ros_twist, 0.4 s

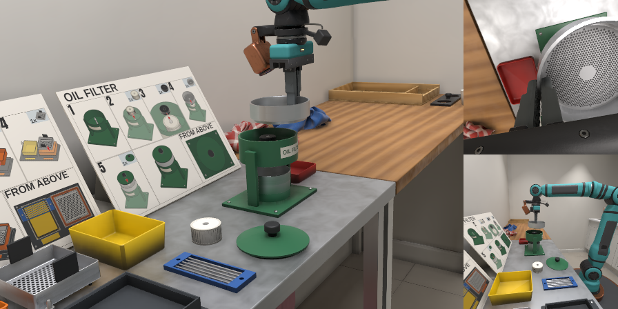R 523 -129 205, 0 0 -100, 0 100 0, 5. Camera -23 837 401, 58 -77 -27, -81 -58 -6

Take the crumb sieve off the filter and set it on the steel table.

twist: {linear: {x: -0.130, y: -0.174, z: -0.033}, angular: {x: 0.00, y: 0.00, z: 0.00}}
gripper: {position: 0.000}
